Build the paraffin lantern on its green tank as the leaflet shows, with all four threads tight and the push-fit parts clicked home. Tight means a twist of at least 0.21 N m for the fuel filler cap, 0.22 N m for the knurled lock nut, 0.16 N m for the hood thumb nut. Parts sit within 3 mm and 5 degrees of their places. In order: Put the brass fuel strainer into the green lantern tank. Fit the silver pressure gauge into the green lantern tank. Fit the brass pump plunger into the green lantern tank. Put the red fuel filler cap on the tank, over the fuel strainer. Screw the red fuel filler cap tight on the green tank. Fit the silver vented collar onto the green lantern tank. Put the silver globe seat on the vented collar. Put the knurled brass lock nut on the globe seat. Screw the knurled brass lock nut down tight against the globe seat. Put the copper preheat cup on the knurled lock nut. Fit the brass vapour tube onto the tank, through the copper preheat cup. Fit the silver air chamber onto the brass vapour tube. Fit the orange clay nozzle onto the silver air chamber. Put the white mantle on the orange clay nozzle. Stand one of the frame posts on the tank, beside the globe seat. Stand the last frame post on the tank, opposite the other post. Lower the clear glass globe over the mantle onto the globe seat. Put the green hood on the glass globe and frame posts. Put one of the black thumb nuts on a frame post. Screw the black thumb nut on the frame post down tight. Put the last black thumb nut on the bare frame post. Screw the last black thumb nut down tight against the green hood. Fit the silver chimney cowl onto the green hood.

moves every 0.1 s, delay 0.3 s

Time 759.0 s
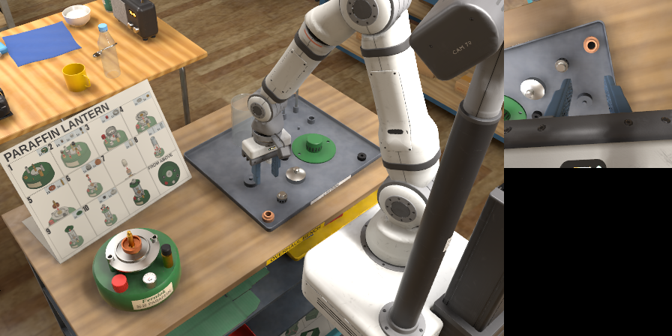C544 R518738492500600499413499450042e555599459

R506527505
R502519502
R500509500
hold
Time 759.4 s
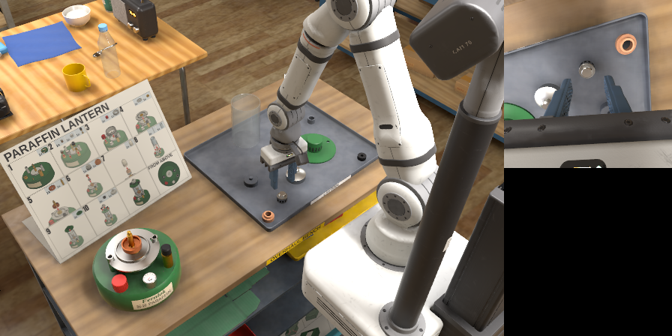C544 R523750496500600500413500450042e549605470

hold
hold
R500507500
R500514500
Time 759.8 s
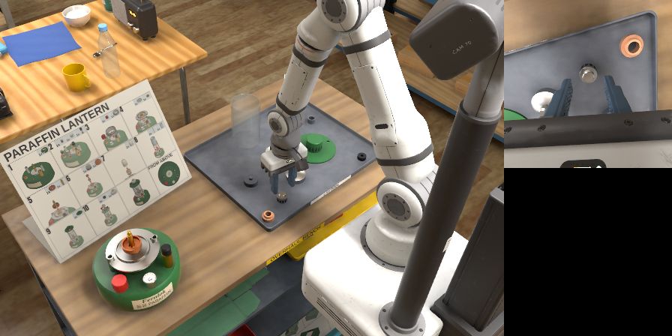C544 R523752496500600500413500450042e547606472

R500520501
R500521501
R500517500
R500511500
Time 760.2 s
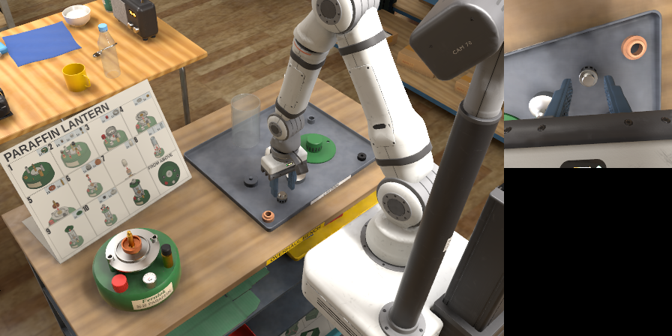C544 R523757496500600500413500450042e544610476

R500505500
hold
hold
R500500500500500500460
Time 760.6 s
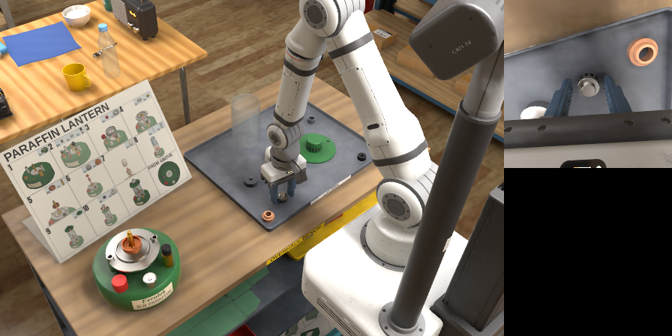C544 R523762496500600500413500450042e540613479

R500500500500500500460
R500500500500500500460
R500500499500500500463
hold
hold
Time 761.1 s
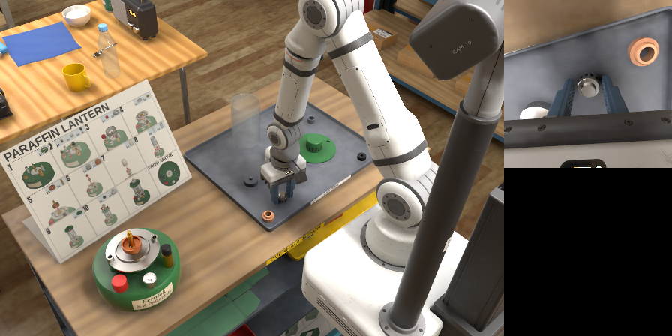C544 R523762496500600500413500450028e540613479

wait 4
R499489500
R497478498
R488471491
R477471483
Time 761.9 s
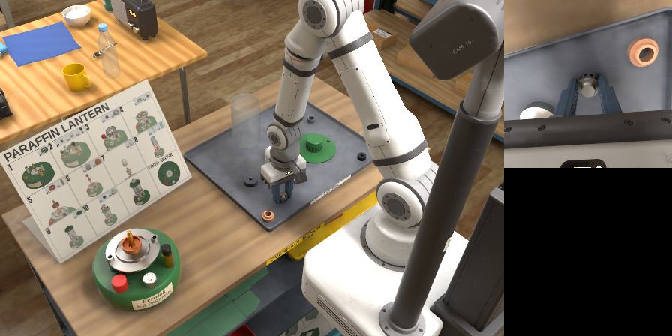C544 R523762496500600500413500450027e541612478

R466474476
R460478472
R457481469
R455481469
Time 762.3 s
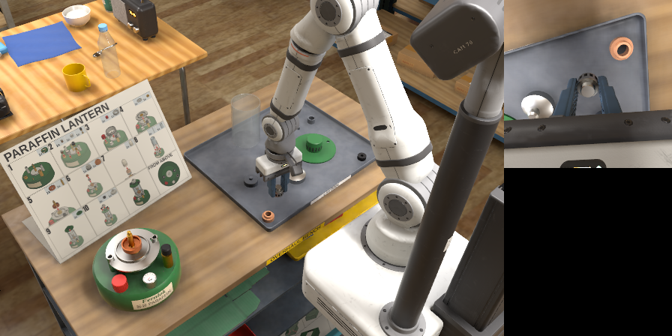C544 R516750491500600500413500450027e544605466

R455481469
R455480469
R455480469
R455481468
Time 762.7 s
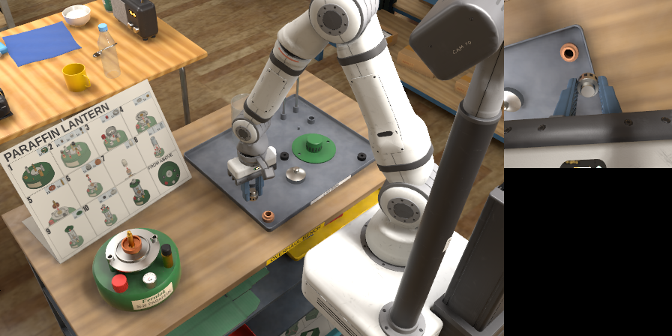C544 R496741477500600500413501450027e541604455

R456481468
R456481469
R455480469
R455481469
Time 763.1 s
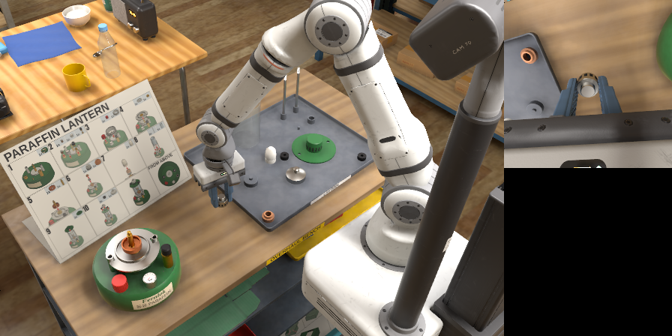C544 R480734465500600500413500450027e537604448

R455481469
R456481469500499500500
R456480469
R457481470
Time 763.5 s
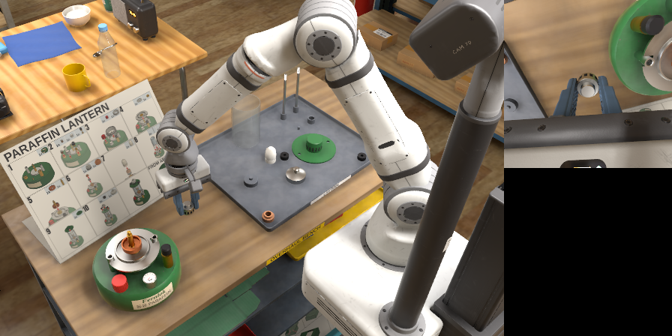C544 R461725452500600500413500450027e530608442

R462484473
R469489478
R481499487
R491508494
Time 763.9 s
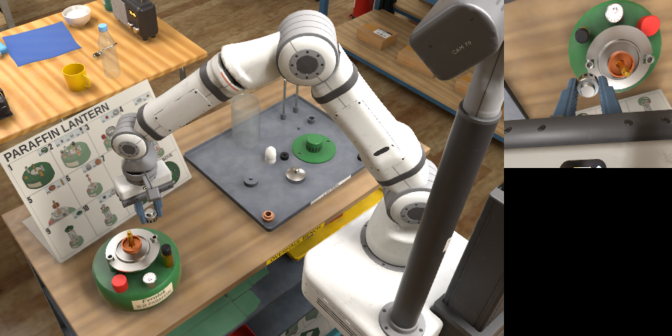C544 R443717440501600500414501450027e522613437

R498508498
hold
hold
hold
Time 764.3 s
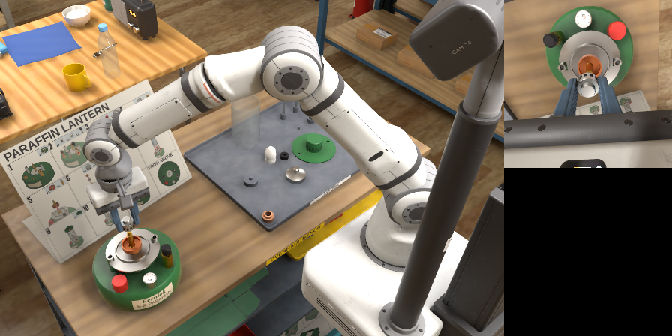C544 R435718435501600500414500450027e518617435

R500500501
R500501501
R500503501
R500504500
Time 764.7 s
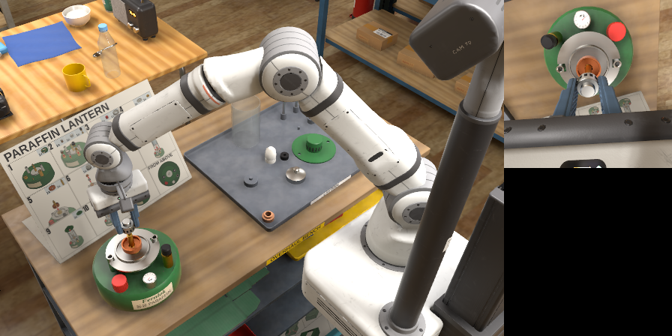C544 R436718435500600500414500450027e518617435

R501505500
R501505500
R500505500
R500505500
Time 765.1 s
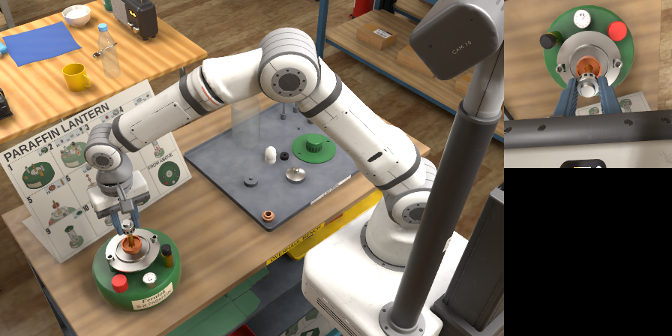C544 R436720435500600500414500450027e518617435

R500505500
R501505500
R500505500
R500505500
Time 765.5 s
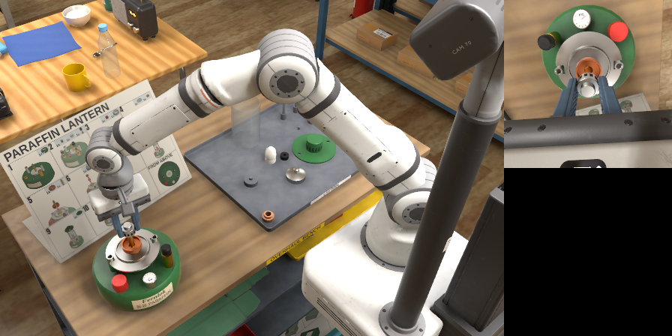C544 R435722435500600500414500450027e517618435

R500507500
R500509500
R500511500
R500512500
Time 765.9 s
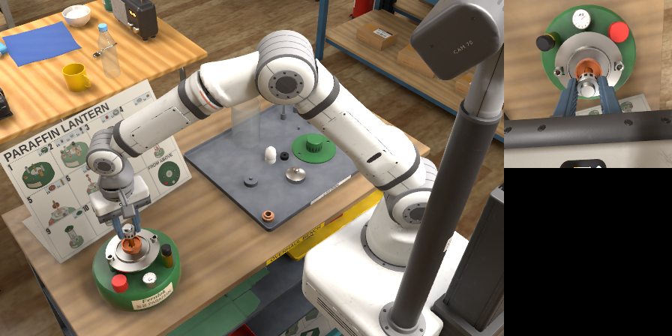C544 R436723435500600500414500450027e516618435

R501513501
hold
hold
hold
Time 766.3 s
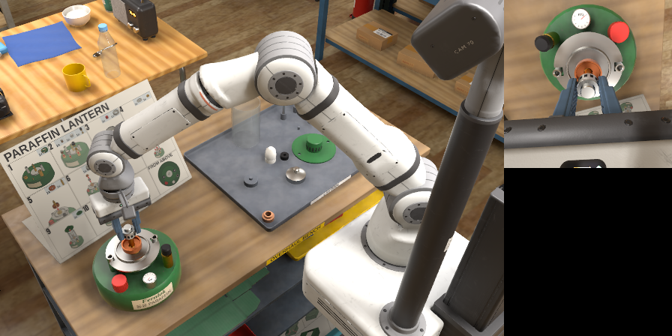C544 R435724435500600500414499449027e516619435

R501502500
R501497500
R501496500
hold
hold
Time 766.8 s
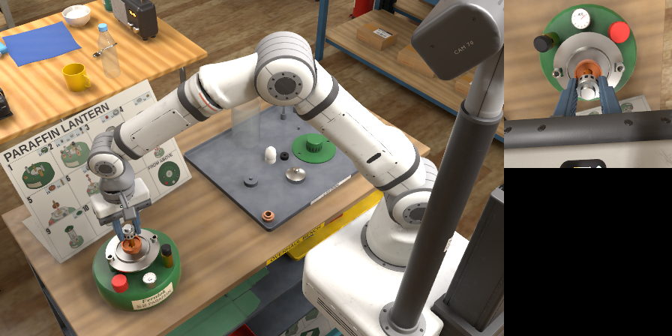C544 R435724435500600500414500450027e516619435

R501499500500500500500
hold
hold
hold
hold
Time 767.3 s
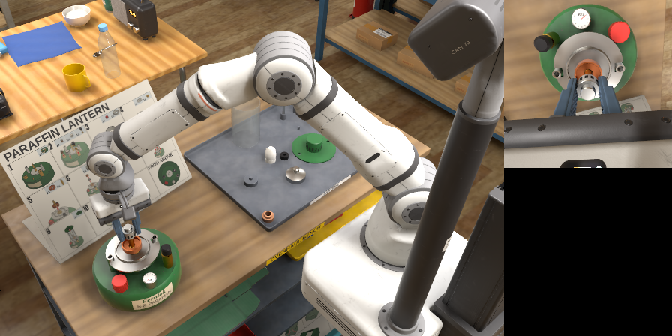C544 R435724435500600500414500450027e516618435

R500499500500500500500
hold
hold
R500500500500500500510
R500500500500500500509
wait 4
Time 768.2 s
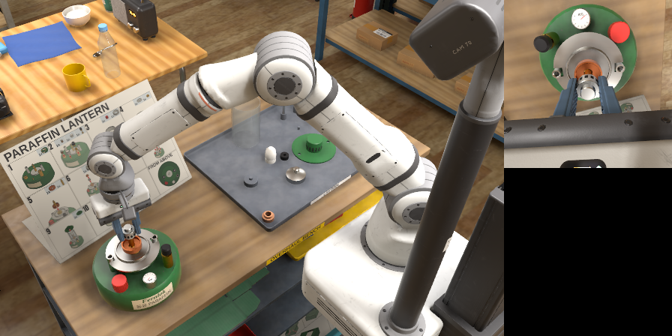C544 R435724435500600500414500450031e516619435

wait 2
R501488500
R501475500
R501463501
R504459502
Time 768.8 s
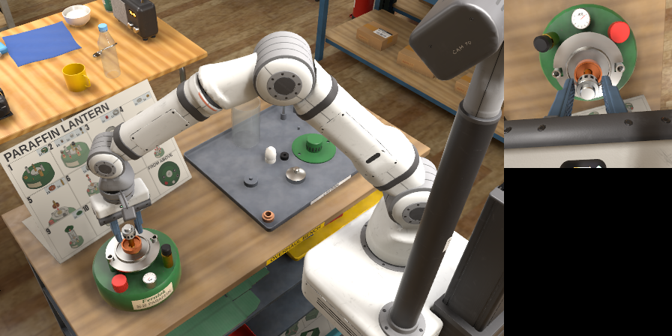C544 R435723435500600500414500450036e517618435

R513459508500501499500
R524466514500502499505
R531484518500508500500
R533503519500514500500
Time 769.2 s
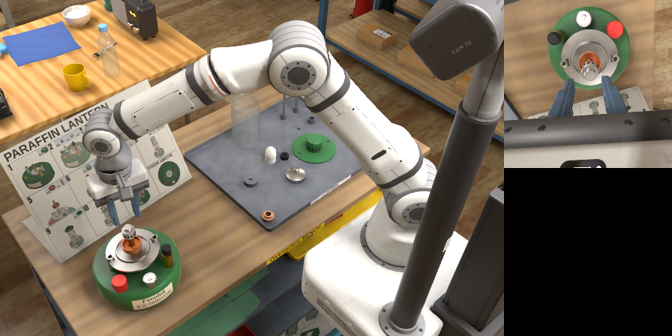C544 R439705437500600500413500450036e524612436

R535519521500516499500
R538526523500514499500
R541528523500513500500
R541527523501512500500
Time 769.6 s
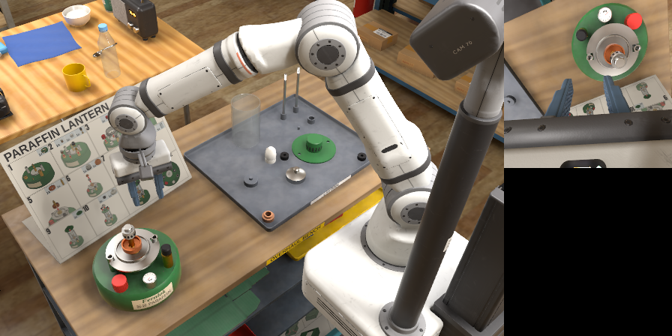C544 R451706444500600500406500465041e534605439

R541528523501512500500
R540528524500512500500
R541528524500513500500
R541528523500513499500
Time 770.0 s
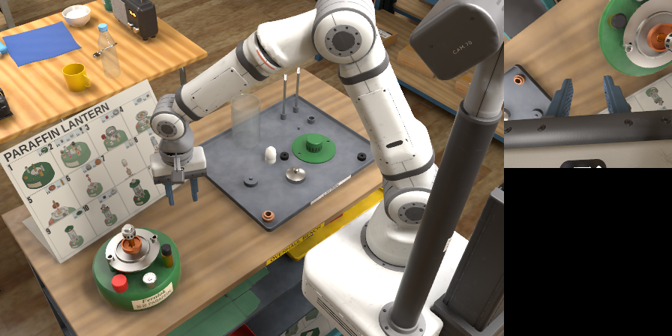C544 R471720455500600500401500484041e541602442

R541528523500512499500
R540528523501512500500
R540528523501512500500
R541528523500512500500
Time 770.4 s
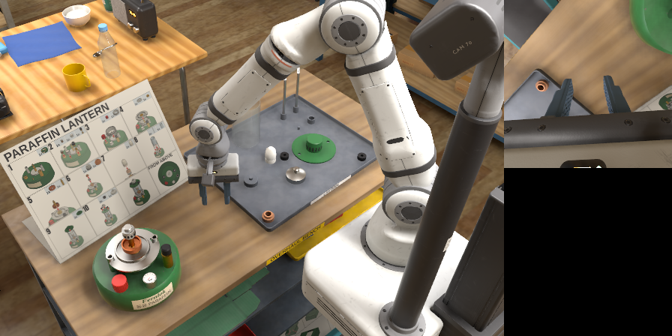C544 R488732465500600499400500503041e544601447

R540528523500512499500
R539527523501512499500
R533524519501511500500
R525520514500508500500
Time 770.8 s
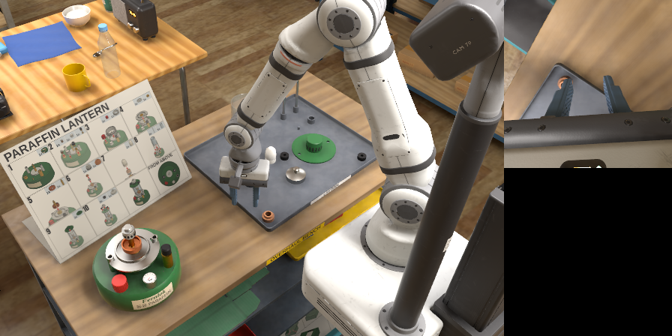C544 R503742474500600499402500518041e544602454

R514517508500504500500
R505514503
R501509500
hold
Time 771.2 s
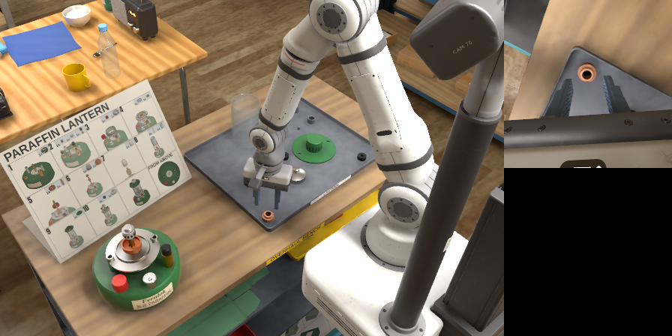C544 R514752480500600499405500530041e542605462

hold
hold
R500505500
R500511500
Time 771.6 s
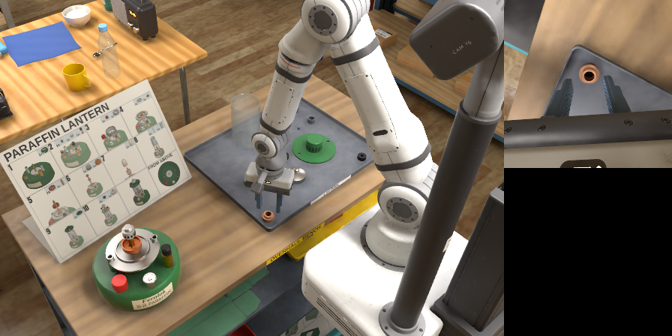C544 R514753480500600500405500530041e540607464

R499517500
R499518499
R500515499
R500509500
R500504500
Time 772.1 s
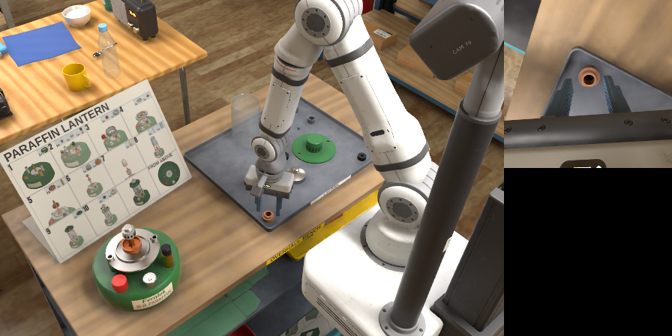C544 R513760480500600500405500530041e534611467

hold
R500500500
R500500500500500500494
hold
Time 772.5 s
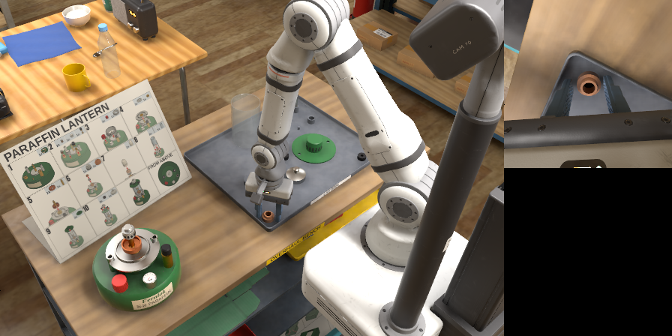C544 R513762480500600500405500530041e532613468

hold
R500500500500500500494
R500500500500500500494
R500500500500500500494
hold
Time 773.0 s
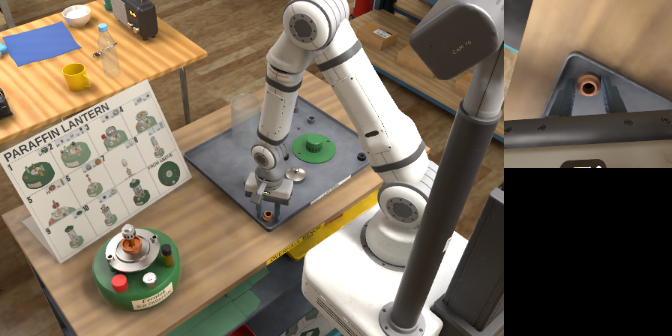C544 R513762480500600500405500530032e532613468

R500500500500500500494
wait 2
R500490500
R499479500
R497468498
R494461495
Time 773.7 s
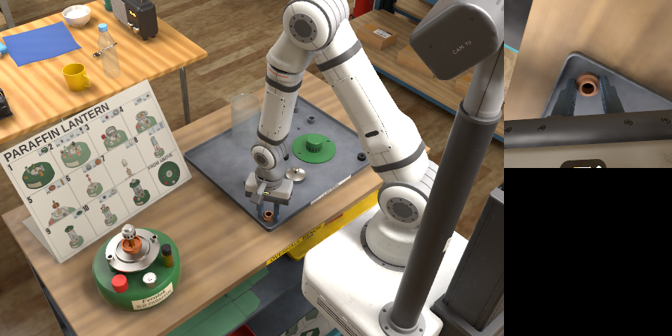C544 R513762480500600499405500530031e533612468

R485457491
R477458487
R468465482500497499500
R462472478500494500500
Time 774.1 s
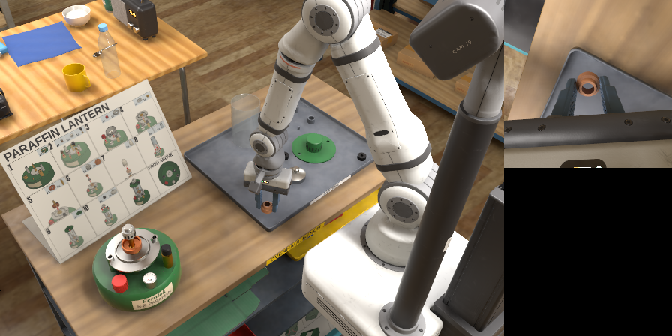C544 R511748478500600500405500530031e545603458

R458478476500493500500
R457481475499494500500
R456484475499495500500
R456484475500495501500
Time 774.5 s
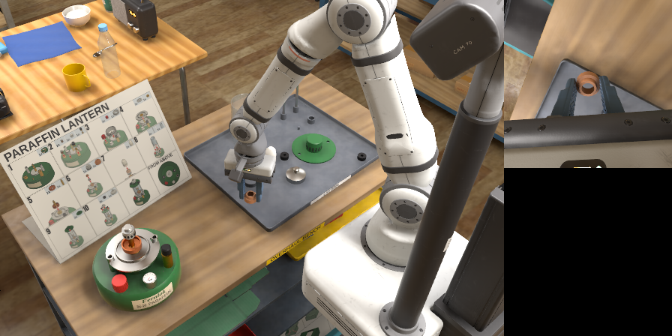C544 R497734470500600500403500524031e547600449

R456484474500495501500
R456483474499495500500
R456484475499495500500
R456484475500495500500
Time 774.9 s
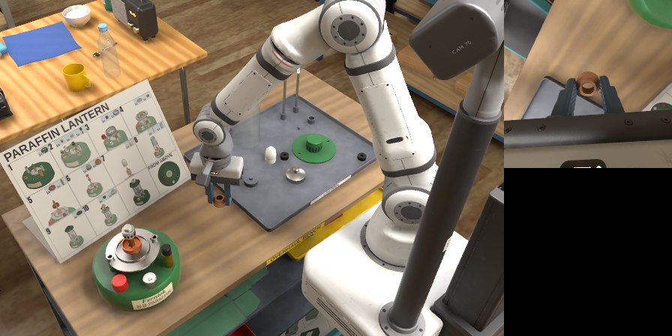C544 R479727460500600501401500517031e541602444

R456484474500495501500
R456484474500495501500
R456484475499495500500
R457484475499495500500
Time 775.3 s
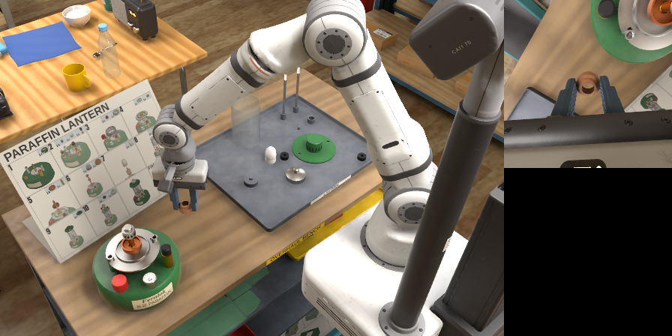C544 R458719448501600500400501509031e533606440

R462487478500496501500
R470492483500496501500
R482501490
R492508496
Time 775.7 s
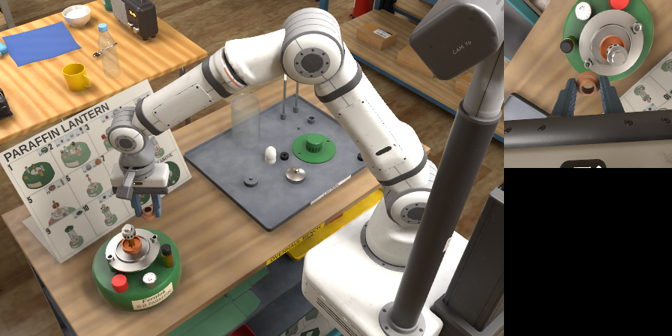C544 R440712438501600500400501502031e524612436

R498508499
hold
hold
hold
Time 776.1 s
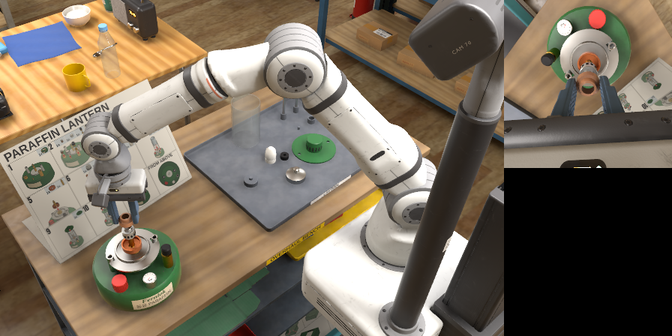C544 R435714435500600500400500500031e519615435

hold
R501502499
R501504499
R500505500
R500504500
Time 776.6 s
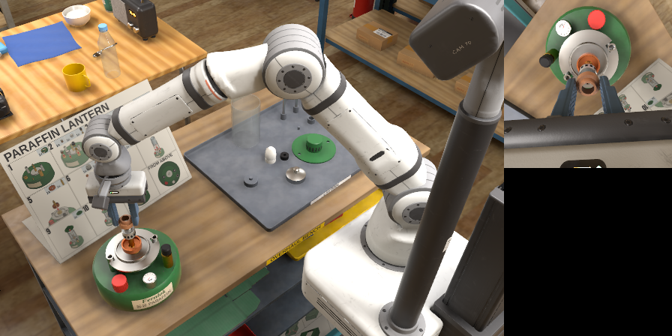C544 R436715435500600500400500500031e519615435

R500504500
R500504500
R500505500
R500505500
